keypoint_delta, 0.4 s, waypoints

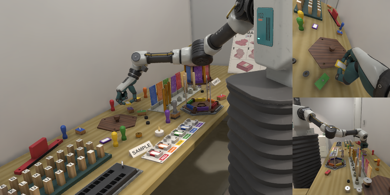R -142 489 1381, 5 99 -13, -93 0 -36, 11, tips 18 28 106, 18 64 108, 6 44 66, -10 42 59, -21 41 54. Base. Camera 546, -3 32 95, 99 10 0

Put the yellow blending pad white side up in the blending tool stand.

R568497374500500508514500501t500501499i501497499m500500500r500500500l501500500 B500500500
